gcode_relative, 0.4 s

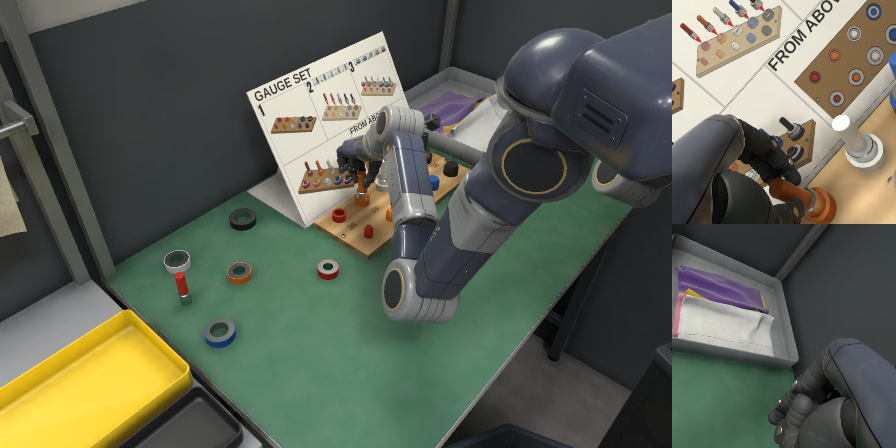R 450 -299 1092, 9 0 -100, 100 -4 9, 0, tips 21 44 80, 17 48 124, 6 43 74, -10 40 66, -22 39 60. L 550 214 920, 8 1 -100, -98 -17 -8, 8, tips 16 -35 124, 24 -58 125, 6 -58 125, -10 -43 56, -22 -42 51. Base. Camera -311 602 1602, 71 -27 -65, -36 -93 0

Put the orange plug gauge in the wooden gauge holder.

T2 G91 G1 X0.1 Y-0.2 Z-6.4 A0.0 B0.0 C0.0 S0.0
